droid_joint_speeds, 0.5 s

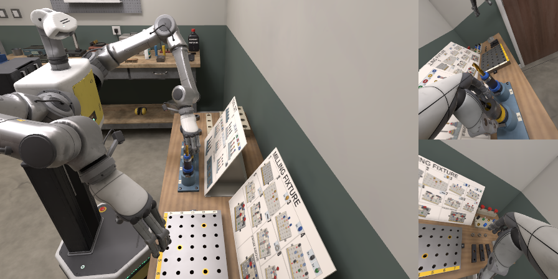R joints 45 133 -61 108 -82 44 -141, 413 -617 294, 0 0 -100, 81 -59 0, 104, tips 9 -10 133, 25 112 135, 7 113 135, -11 113 131. L joints 114 33 -128 105 -26 3 137, 517 -90 127, 0 0 -100, -26 97 0, 48, tips 13 -19 134, 25 -83 136, 6 -83 136, -11 -83 132. Torso joints 686. Base. Camera 524 -953 735, 8 83 -55, 100 -10 0

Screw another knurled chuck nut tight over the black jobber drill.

[0.00, 0.00, 0.00, 0.00, 0.00, 0.00, 0.00, 0.00, 0.000, 0.000, 0.000, 0.000, 0.000, 0.000, 0.000, 0.000, 0.000, 0.000, 0.000, 0.000, 0.00, 0.00, 0.00, 0.00, 0.00, 0.01, 0.00, 0.55, 0.000, -0.004, 0.000, 0.000, 0.004, 0.000, 0.000, 0.004, -0.001, 0.000, 0.002, 0.000, 0.000, 0.000, 0.000, 0.000]
